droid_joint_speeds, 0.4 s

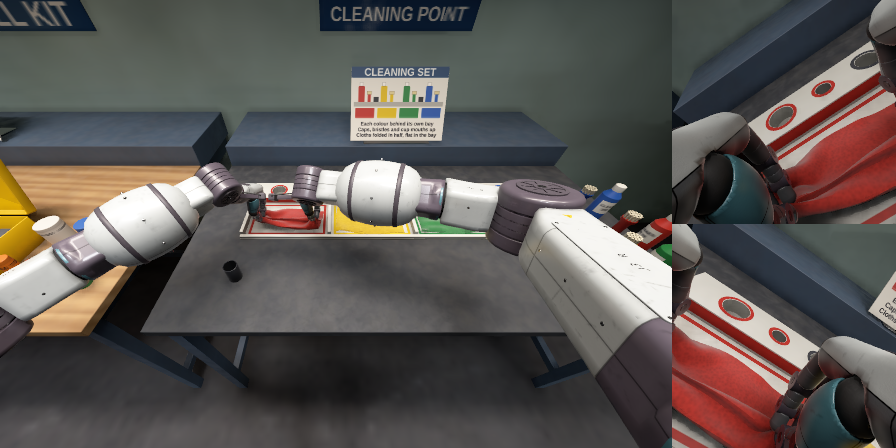R joints 97 20 -91 90 36 -74 80, 799 82 59, 2 0 -100, 100 -1 2, 0, tips 21 55 150, 31 66 153, 6 67 153. L joints 74 50 -58 99 39 -65 47, 801 265 58, 2 0 -100, -100 1 -2, 0, tips 23 -51 151, 29 -70 153, 6 -71 153. Torso joints 472. Base. Head 0 46. Camera 202 0 634, 70 0 -72, 0 -100 0

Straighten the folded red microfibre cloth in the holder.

[0.11, 0.02, 0.10, 0.03, 0.17, -0.09, -0.13, 1.00, 0.000, 0.000, 0.000, 0.000, 0.000, 0.000, 0.000, 0.000, 0.000, 0.14, 0.00, 0.06, 0.03, 0.15, -0.18, -0.08, 1.00, 0.000, 0.000, 0.000, 0.000, 0.000, 0.000, 0.000, 0.000, 0.000, 0.000, 0.000, 0.000, 0.000, 0.00, 0.00]
